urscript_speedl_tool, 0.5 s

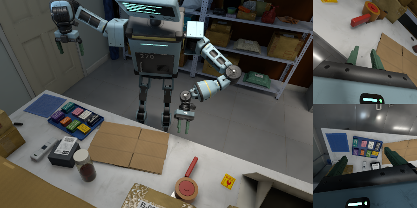R -463 551 1036, 0 100 0, 99 0 -11, 110. L 173 887 751, -10 54 -84, -97 -24 -4, 36. Base. Camera 1729, 2 67 74, 100 -2 0

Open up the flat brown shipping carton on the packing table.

speedl(in_tool([0.000, 0.000, 0.000, 0.00, 0.00, 0.00]), a=5) # right
rq_move(0) # right
speedl(in_tool([-0.037, -0.040, -0.023, -0.11, 0.08, 0.55]), a=5) # left
rq_move(172) # left
set_base([0.000, 0.000, 0.000])
